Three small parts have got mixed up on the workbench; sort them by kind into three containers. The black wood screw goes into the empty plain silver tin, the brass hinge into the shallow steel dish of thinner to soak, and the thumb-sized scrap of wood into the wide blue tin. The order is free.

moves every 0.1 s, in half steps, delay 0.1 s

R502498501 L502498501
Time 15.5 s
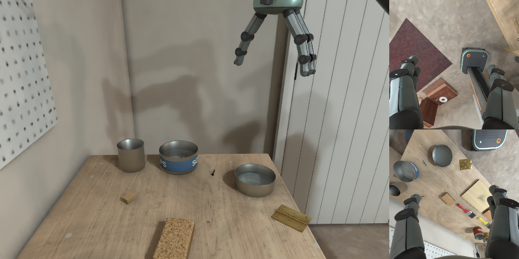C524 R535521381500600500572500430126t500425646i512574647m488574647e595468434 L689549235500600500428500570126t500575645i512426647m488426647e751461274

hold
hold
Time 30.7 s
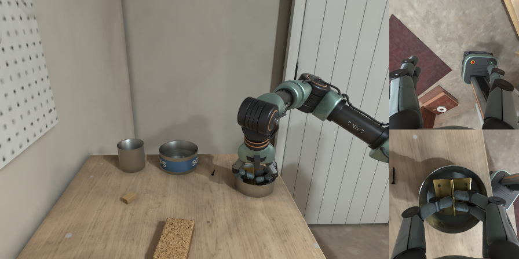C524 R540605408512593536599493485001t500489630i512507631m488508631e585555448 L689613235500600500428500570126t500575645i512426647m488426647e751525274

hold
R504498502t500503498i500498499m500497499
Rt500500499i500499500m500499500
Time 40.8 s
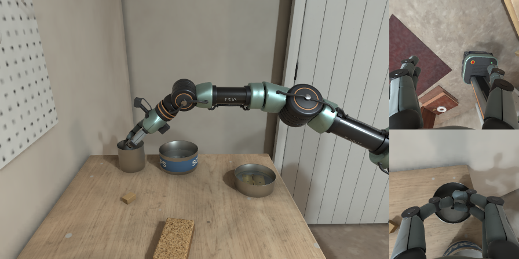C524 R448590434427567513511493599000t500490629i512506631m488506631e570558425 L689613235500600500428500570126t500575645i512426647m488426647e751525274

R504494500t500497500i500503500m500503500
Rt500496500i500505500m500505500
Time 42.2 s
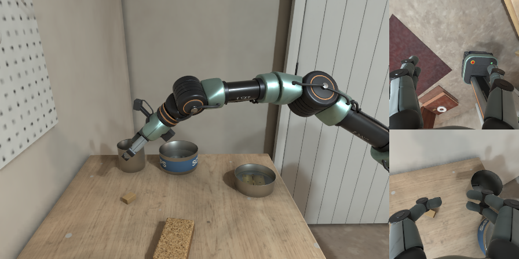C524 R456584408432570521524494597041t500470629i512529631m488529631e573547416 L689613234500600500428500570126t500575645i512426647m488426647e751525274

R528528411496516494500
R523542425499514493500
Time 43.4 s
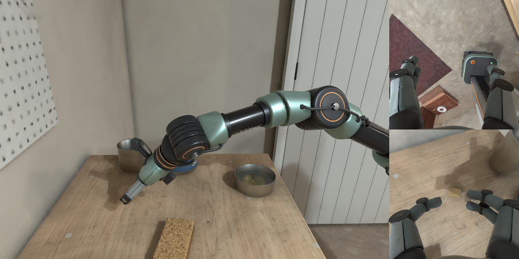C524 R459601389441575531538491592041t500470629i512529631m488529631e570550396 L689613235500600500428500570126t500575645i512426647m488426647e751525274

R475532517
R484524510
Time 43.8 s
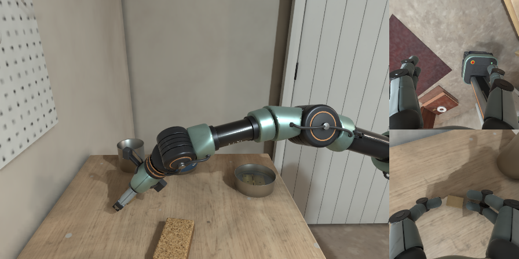C524 R454608392441575531538491592041t500470629i512529631m488529631e566559393 L689613234500600500428500570126t500575645i512426647m488426647e751525274

hold
R502500501
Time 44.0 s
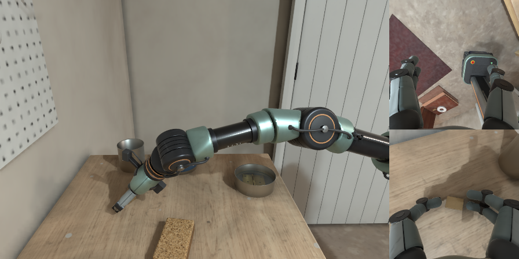C524 R454609392441575531538491592041t500470629i512529631m488529630e565560393 L689613235500600500428500570126t500575645i512426647m488426647e751525274

hold
hold
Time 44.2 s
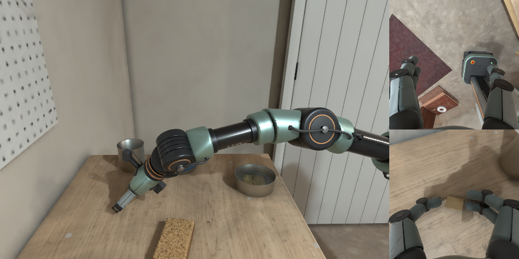C524 R454610392441575531538491592041t500470629i512529631m488529630e565561393 L689613235500600500428500570126t500575645i512426647m488426647e751525274

Rt500505500i500496500m500496500
Rt500512500i500488500m500488500
hold
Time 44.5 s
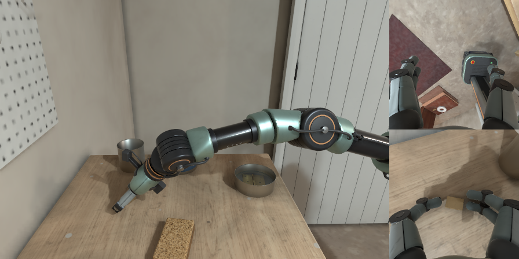C524 R454610392441575531538491592041t500471629i512528631m488529630e565561393 L689613234500600500428500570126t500575645i512426647m488426647e751525274

Rt500499500i500499499m500499500
Rt500499499i500501499m500500499
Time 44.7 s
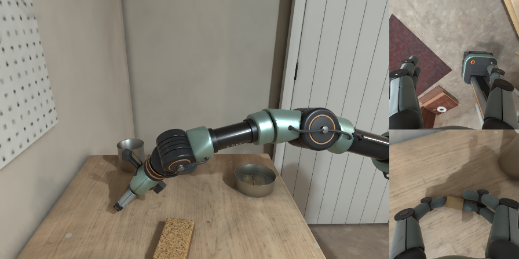C524 R454609392441575531538491592025t500479629i512521631m488522630e565561393 L689613235500600500428500570126t500575645i512426647m488426647e751525274

Rt500501498i500501498m500499498
Rt500505498i500497499m500497499
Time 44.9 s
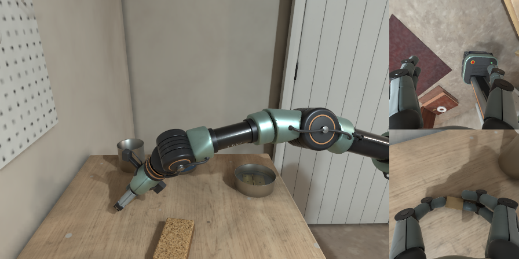C524 R454610392441575531538491592028t500476629i512521630m488522630e565561393 L689613234500600500428500570126t500575645i512426647m488426647e751525274

R504490500i500496499m500496500
R509480500t500504499m500496500
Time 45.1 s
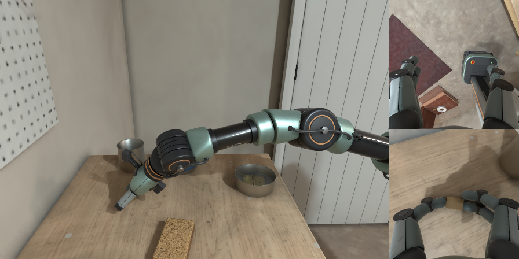C524 R453610392441575531538491592026t500478628i512521629m488522629e565561393 L689613234500600500428500570126t500575645i512426647m488426647e751525274

R516472499t500501500i500499500
R521468497t500500501m500497500
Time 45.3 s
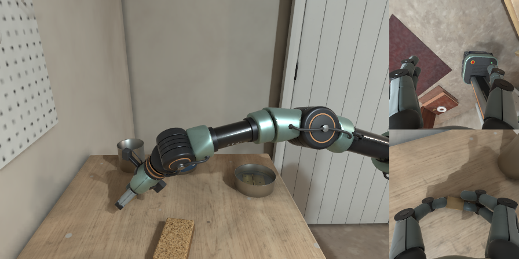C524 R454608392441575531538491592023t500480628i512518629m488522630e566559393 L689613234500600500428500570126t500575645i512426647m488426647e751525274

R527466495i500501501m500497499
R529468494t500501500i500500501
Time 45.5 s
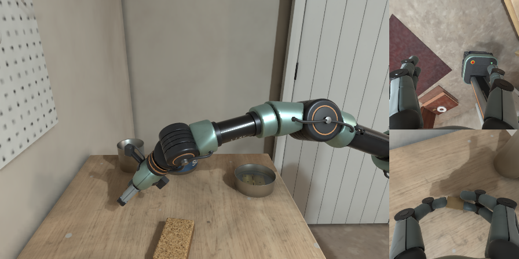C524 R456605392441574531538491592023t500479629i512518629m488522630e567556395 L689613235500600500428500570126t500575645i512426647m488426647e751525274

R521480497m500497499
R509492500
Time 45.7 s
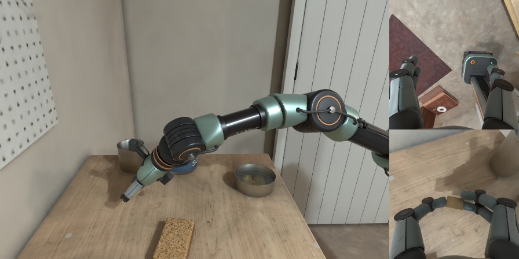C524 R459602391441574531538491592024t500479629i512519630m488521630e569551397 L689613235500600500428500570126t500575645i512426647m488426647e751525274

hold
hold
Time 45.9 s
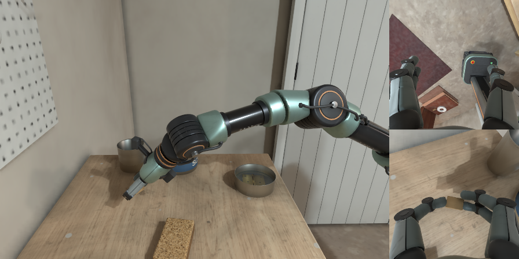C524 R460601391441574531538491592024t500479629i512518630m488521630e570550398 L689613235500600500428500570126t500575645i512426647m488426647e751525274

hold
hold
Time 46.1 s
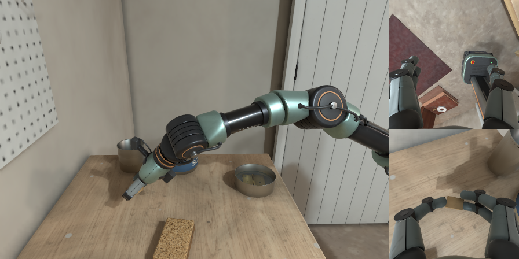C524 R460601391441575531538491592024t500479629i512518630m488521631e570550398 L689613234500600500428500570126t500575645i512426647m488426647e751525274

R507480508497500497500
R511464518495500491500
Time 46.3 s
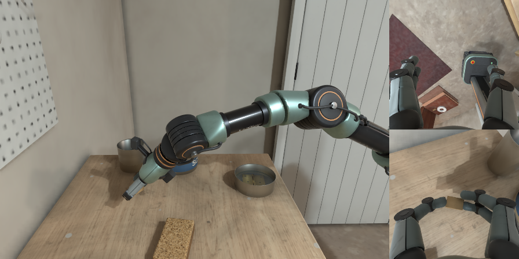C524 R460601391442575531538491592024t500479629i512518630m488521631e570550398 L689613234500600500428500570126t500575645i512426647m488426647e751525274

R526460545491500487500
R541462569489500482500
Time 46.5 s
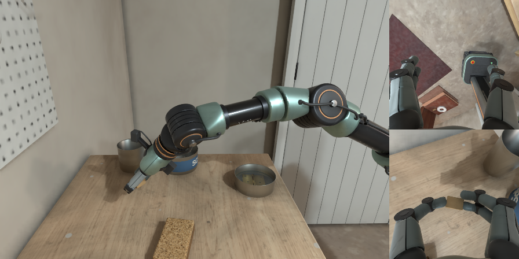C524 R461596393444578529537492592024t500479629i512518630m488521631e570549399 L689613234500600500428500570126t500575645i512426647m488426647e751525274

R549468589486498478500
R554480598485498475500t500503500i500499500m500496499
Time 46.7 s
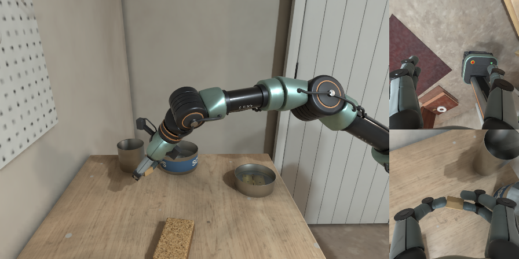C524 R466593402450583526537493593024t500479629i512518630m488521631e572547406 L689613234500600500428500570126t500575645i512426647m488426647e751525274

R556490598485500475500t500503499
R555494596485500475500t500504499i500498499m500496498
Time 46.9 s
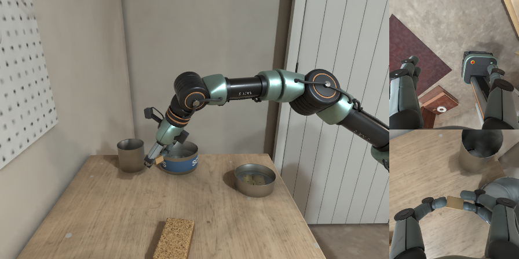C524 R472591413458589520535496593023t500479629i512518630m488521631e574546415 L689613235500600500428500570126t500575645i512426647m488426647e751525274

R554496593484498477500m500495497
R548498586483498479500t500504498
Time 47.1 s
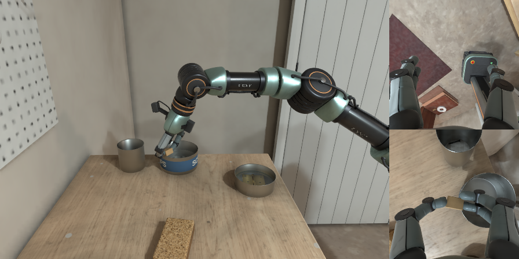C524 R478591423466593514535499594022t500480629i512517630m488521631e576547424 L689613235500600500428500570126t500575645i512426647m488426647e751525274

R538498566486500483500t500504498i500499499m500494497
R526498543492500488500
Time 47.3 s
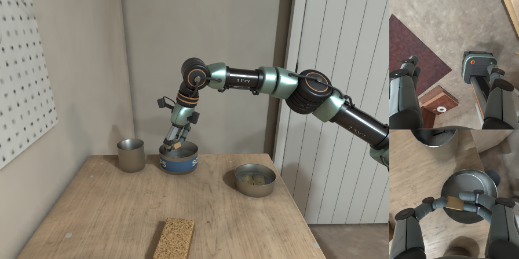C524 R483591431473596507534502594022t500480629i512516629m488522630e577549430 L689613235500600500428500570126t500575645i512426647m488426647e751525274

R515496520t500503499i500499500m500494498
R506496505t500502500i500501501m500495499
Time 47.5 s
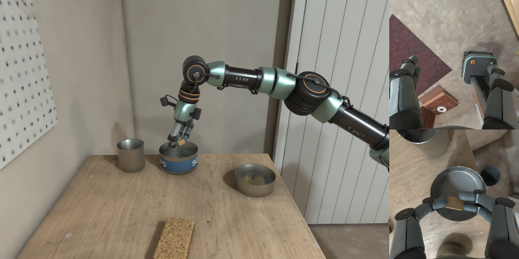C524 R485591435476597505534503594021t500480629i512516629m488522630e577551432 L689613235500600500428500570126t500575645i512426647m488426647e751525274

Rt500501500
hold
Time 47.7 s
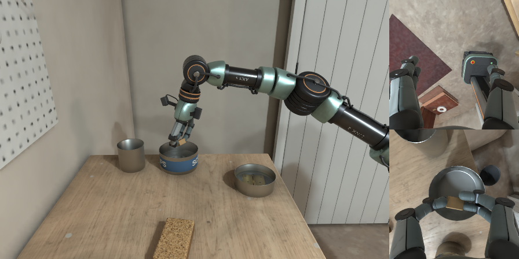C524 R485591435476597505534503594022t500480629i512516629m488522631e577551432 L689613235500600500428500570126t500575645i512426647m488426647e751525274

R502500501499500497500
R503514503497500492500m500496498
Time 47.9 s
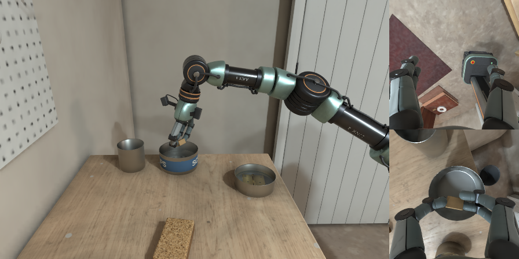C524 R485591435477597506534503594022t500479630i512517630m488521631e577551432 L689613235500600500428500570126t500575645i512426647m488426647e751525274

R505530504497500488500
R503534503498500490500
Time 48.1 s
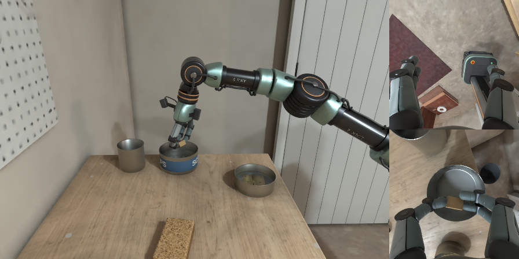C524 R485594436480598504534503594023t500479630i512517630m488521631e575552430 L689613235500600500428500570126t500575645i512426647m488426647e751525274

R502526501
R504514500
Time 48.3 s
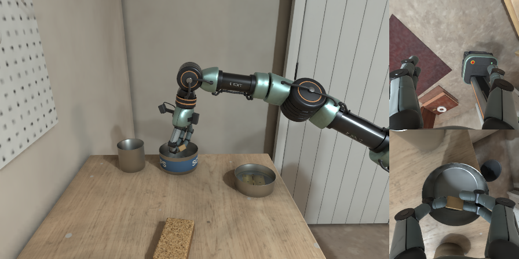C524 R485598436484599504534502594023t500479630i512517630m488521631e573554428 L688613234500600500428500570126t500575645i512426647m488426647e751525274

hold
hold
